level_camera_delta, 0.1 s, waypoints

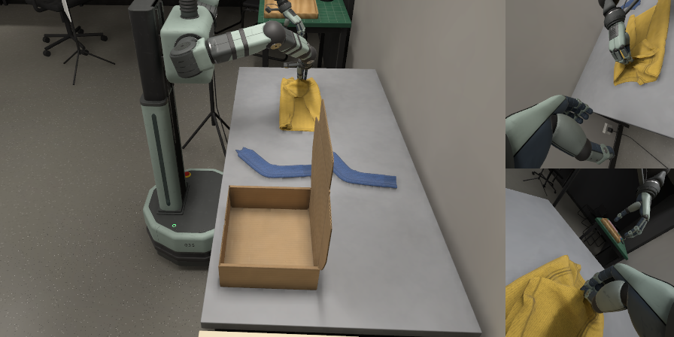R 208 878 1723, -1 100 10, 4 -10 99, 0, tips 12 46 99, 18 47 105, 3 49 105, -10 43 102. L 184 776 1967, -1 100 0, -85 -1 53, 60, tips 13 -3 105, 17 -76 105, 4 -75 106, -11 -76 102. Base. Camera 1702, 0 63 78, 100 0 0

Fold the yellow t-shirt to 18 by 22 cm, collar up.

R505500510500500500500t506522483i498477488m501488494r500501500 L501501500500500500499t500500500i500500500m500500500r500501500 B500500500
